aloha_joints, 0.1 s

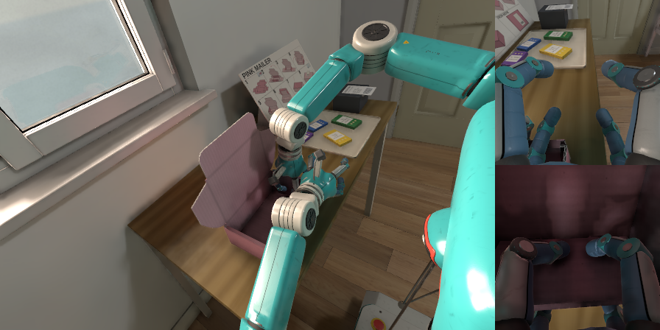R joints 108 39 -96 96 100 -71 120, 483 -79 771, 7 -2 -100, 72 -69 6, 27, tips 0 -19 120, 21 0 120, 0 21 121, -21 0 121. L joints 53 25 -49 115 69 -37 120, 382 -118 846, 4 -98 -21, -74 -17 65, 62, tips 0 40 123, 39 0 123, 0 -35 123, -39 0 123. Torso joints 259. Base. Camera 205 341 1273, 57 -55 -61, -78 -59 -20
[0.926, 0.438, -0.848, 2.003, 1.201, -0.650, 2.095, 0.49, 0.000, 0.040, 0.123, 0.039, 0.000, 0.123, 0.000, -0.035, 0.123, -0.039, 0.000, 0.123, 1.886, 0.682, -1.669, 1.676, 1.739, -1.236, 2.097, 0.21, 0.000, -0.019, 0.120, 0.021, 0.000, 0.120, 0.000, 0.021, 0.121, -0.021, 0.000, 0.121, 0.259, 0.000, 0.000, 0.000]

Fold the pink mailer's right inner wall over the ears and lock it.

[0.890, 0.437, -0.869, 1.972, 1.255, -0.624, 2.055, 0.67, 0.000, 0.040, 0.123, 0.040, 0.000, 0.123, 0.000, -0.058, 0.122, -0.039, 0.000, 0.123, 1.887, 0.675, -1.669, 1.666, 1.741, -1.238, 2.096, 0.11, 0.000, -0.020, 0.120, 0.013, 0.000, 0.116, 0.003, 0.013, 0.117, -0.014, -0.002, 0.118, 0.258, 0.000, 0.000, 0.000]
